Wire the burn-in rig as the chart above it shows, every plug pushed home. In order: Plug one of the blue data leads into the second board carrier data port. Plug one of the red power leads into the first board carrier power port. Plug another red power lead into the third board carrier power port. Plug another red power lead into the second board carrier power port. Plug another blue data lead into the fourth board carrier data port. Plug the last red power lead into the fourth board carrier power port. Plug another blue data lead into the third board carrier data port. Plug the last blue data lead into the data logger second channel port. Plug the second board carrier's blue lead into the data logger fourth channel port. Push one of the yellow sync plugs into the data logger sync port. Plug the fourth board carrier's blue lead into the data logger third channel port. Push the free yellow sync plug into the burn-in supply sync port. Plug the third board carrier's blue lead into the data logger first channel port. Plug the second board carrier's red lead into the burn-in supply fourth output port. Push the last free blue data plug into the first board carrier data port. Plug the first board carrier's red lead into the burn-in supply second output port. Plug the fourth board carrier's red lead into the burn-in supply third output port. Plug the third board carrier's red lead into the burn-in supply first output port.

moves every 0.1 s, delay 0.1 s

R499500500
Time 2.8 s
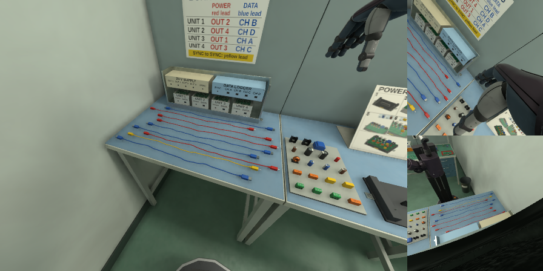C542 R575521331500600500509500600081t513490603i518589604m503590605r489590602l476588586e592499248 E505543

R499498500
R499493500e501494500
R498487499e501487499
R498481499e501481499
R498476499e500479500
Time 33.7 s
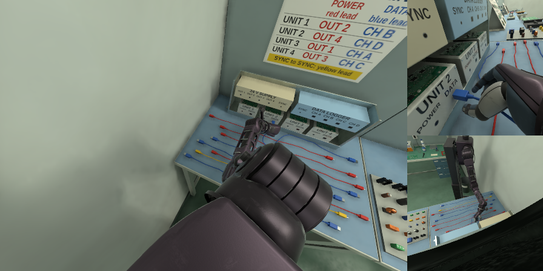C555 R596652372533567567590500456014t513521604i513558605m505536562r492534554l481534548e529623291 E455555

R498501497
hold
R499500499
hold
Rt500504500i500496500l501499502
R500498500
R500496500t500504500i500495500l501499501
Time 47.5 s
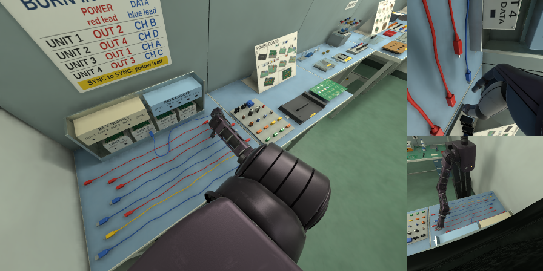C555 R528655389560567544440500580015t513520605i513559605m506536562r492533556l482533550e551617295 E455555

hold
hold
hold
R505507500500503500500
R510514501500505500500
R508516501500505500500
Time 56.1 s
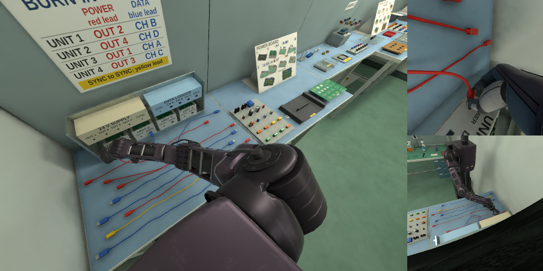C555 R395651330474567570420526445000t512532604i514552605m506537553r492536547l482535543e489606302 E455555

R499499502t503514495i501486495
R499499502
hold
hold
hold
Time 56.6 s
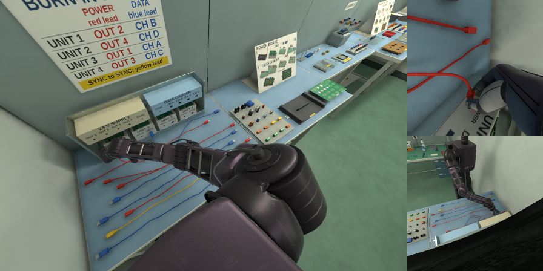C555 R395651330474567569420525446000t513531604i514552605m506537553r492536547l482535543e488606303 E455555

R503500497
R506500494
R505500494
hold
R500499498
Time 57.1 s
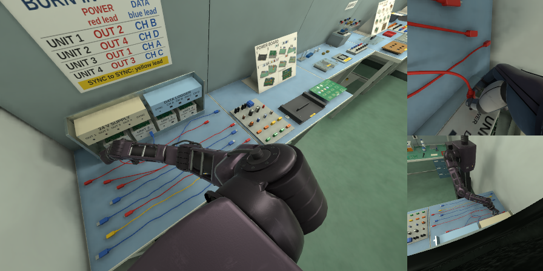C555 R397651328474567570420525446001t512531604i513552605m506537553r492536547l482535543e490608302 E455555

hold
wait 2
R498500499503501501500
R497501499505502502500
R497501500
R498500501t504514495
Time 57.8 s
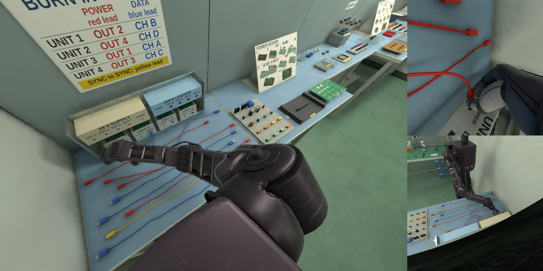C555 R396651329474564573419526448001t512531604i513552605m506537553r492536547l482535543e489608301 E455555

R498499501
R498499501500499500500
R499499502500498500500
R500499503500498499500
hold
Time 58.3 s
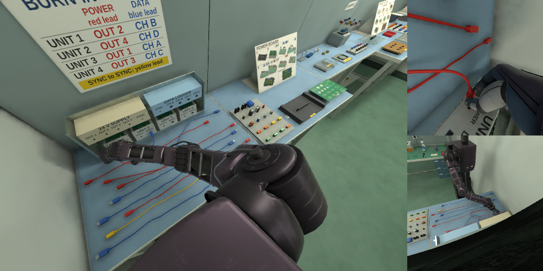C555 R395651330473564572419526447001t515531604i513552605m506537553r492536547l482535543e489607302 E455555

R500500501500499500500
Rt500514495
hold
Rt500517493i502483493
R500500503t502526488i505475488r500500501
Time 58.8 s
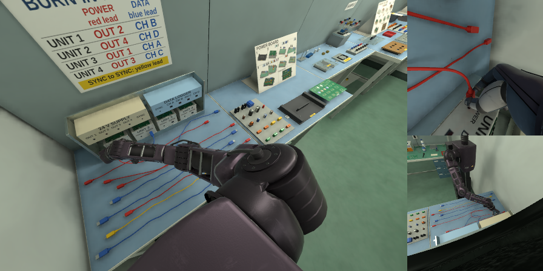C555 R395651330472564572420526446001t514531604i513552605m506537553r492536547l482535543e489607302 E455555

R499500504t502527487i505474487
R498499506t502527486r500501500
R497499508
R497500510
R496501512
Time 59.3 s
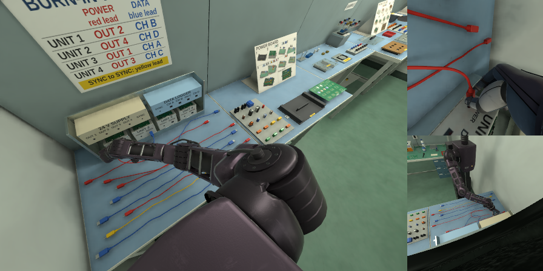C555 R394651331472564571420526445000t516533604i514552605m506537553r492536547l482535543e487606304 E455555

R495501514t499525487
R496502512500501500500
R498501506t498525488i505473486
R500499502t500526486i504474487
R501499500
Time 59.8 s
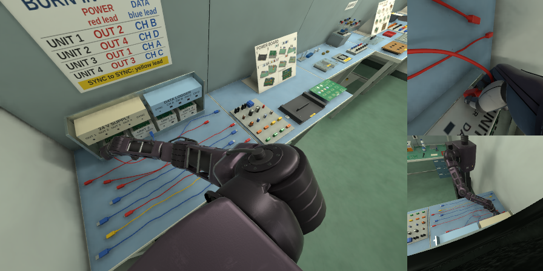C555 R394652334473565571420526446000t517533604i514552605m506537552r492537547l482535543e486604303 E455555

R501499496
R500500492
R500499490
R500499492
hold
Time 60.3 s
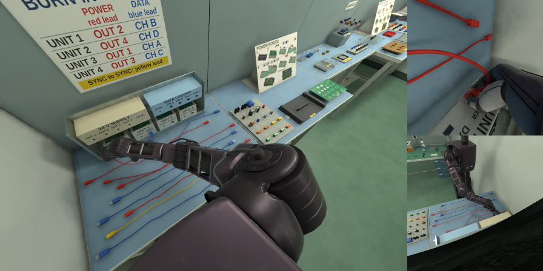C555 R394651332473564572420526446000t516533604i514552605m506538553r492537547l482535543e488606302 E455555

hold
hold
hold
hold
hold
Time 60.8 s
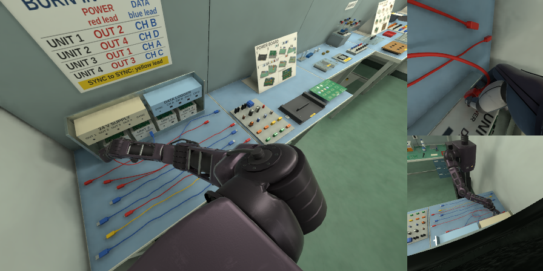C555 R394651331473564572420526446000t515533604i514552605m506538553r492537547l482535543e488606302 E455555

hold
hold
hold
hold
hold
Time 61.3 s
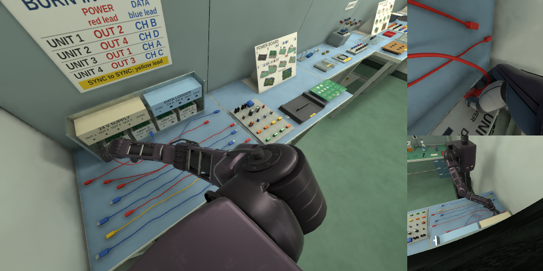C555 R394651331473564572420526446000t514533604i514552605m506538553r492537547l482535543e488606302 E455555

hold
hold
hold
hold
Rt504527486i504473487
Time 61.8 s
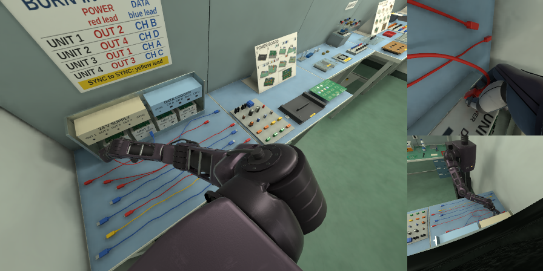C555 R394651331473564572420526446000t514533604i514552605m506538553r492537547l482535543e488606302 E455555

hold
hold
hold
hold
hold
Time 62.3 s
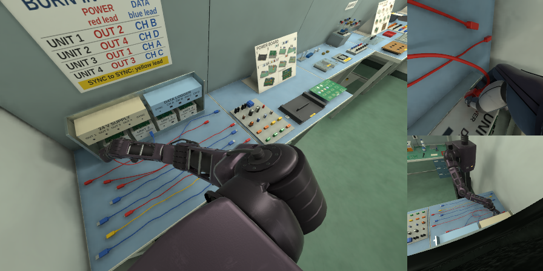C555 R394651331473564572420526446000t516533604i513552605m506538553r492537547l482535543e488606302 E455555

hold
hold
Rt500526487
hold
hold
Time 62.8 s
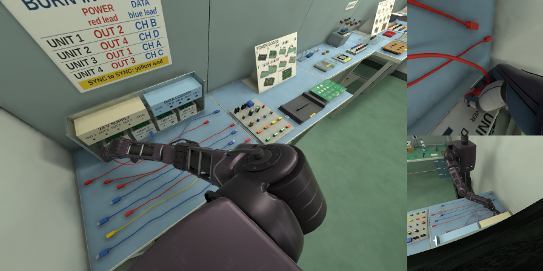C555 R394651331473564572420526446000t517534604i513552605m506538553r492537547l482535543e488606302 E455555

hold
hold
hold
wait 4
Rt499525486i506472486
hold
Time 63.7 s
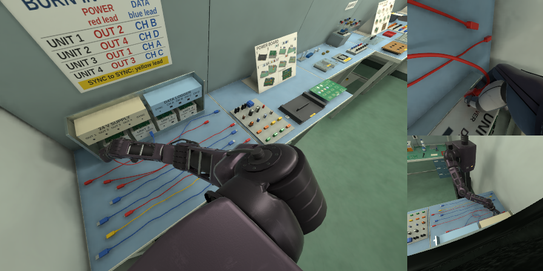C555 R394651331473564572420526446000t517534604i513552605m506538553r492537547l482535543e488606302 E455555

hold
hold
hold
hold
hold
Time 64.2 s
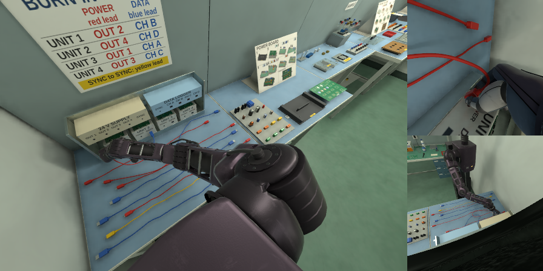C555 R394651331473564572420526446000t514533604i513552605m506538553r492537547l482535543e488606302 E455555

hold
hold
hold
hold
hold
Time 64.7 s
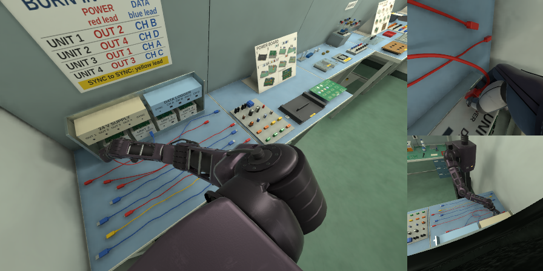C555 R394651331473564572420526446000t512533603i513552605m506538553r492537547l482535543e488606302 E455555

hold
hold
hold
Rt505526487
hold
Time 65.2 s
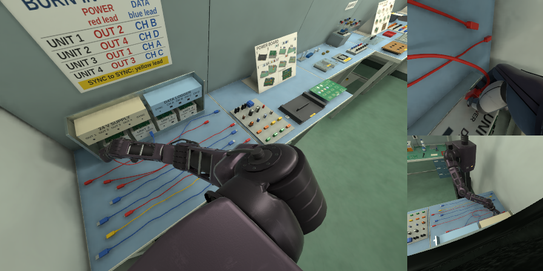C555 R394651331473564572420526446000t511533603i513552605m506538553r492537547l482535543e488606302 E455555

hold
hold
hold
hold
hold
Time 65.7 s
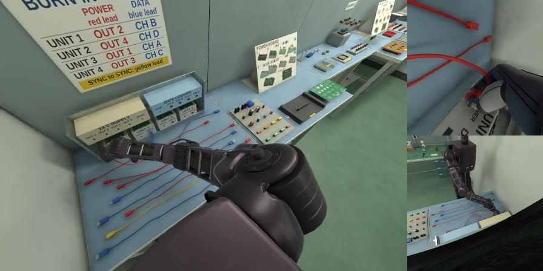C555 R394651331473564572420526446000t512533604i513552605m506538553r492537547l482535543e488606302 E455555

Rt506526486
hold
hold
hold
R504501494499500502500t504523489i505476489
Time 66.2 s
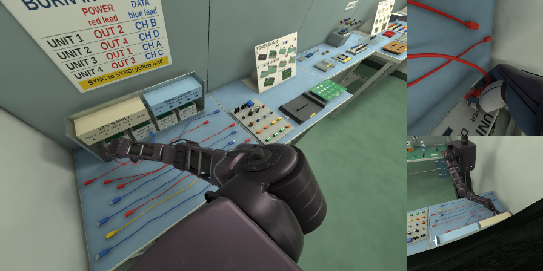C555 R394651331473564572420526446000t514533604i513552605m506538553r492537547l482535543e488606302 E455555

R508503490497500505500t503520491i504479491
R511508489494500509500t503518492i504481492
R512514489492500511500t502517493i503482493
R509518493493501511500t502516494i502483494
R506519496494501509500t502515494
